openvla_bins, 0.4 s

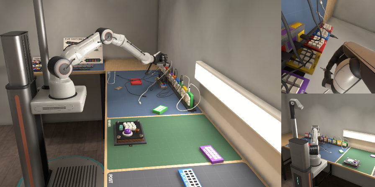R 251 -241 2118, 94 23 24, -13 -40 91, 0, tips 25 54 155, 26 76 157, 9 64 88, -15 61 79, -31 60 72. Base. Camera 659, 1 -94 -35

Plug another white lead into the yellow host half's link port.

129 128 127 128 128 128 0 126 119 135 125 136 135 128 129 126 128 129 126 127 129 126 128 128 128
